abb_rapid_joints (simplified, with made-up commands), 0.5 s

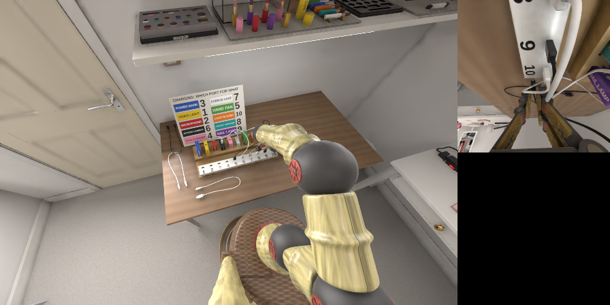R joints -6 -22 84 77 -56 49 121, 517 -124 57, 18 -62 -77, 96 28 -1, 9. Torso joints 126. Base. Camera 43 192 821, 51 0 -86, 1 -100 0
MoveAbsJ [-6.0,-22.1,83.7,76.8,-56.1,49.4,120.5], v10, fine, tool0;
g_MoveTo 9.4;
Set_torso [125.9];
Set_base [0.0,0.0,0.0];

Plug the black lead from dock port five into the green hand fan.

MoveAbsJ [-5.8,-21.7,81.6,77.7,-51.2,48.4,117.0], v30, fine, tool0;
g_MoveTo 9.3;
Set_base [0.0,-0.1,0.0];
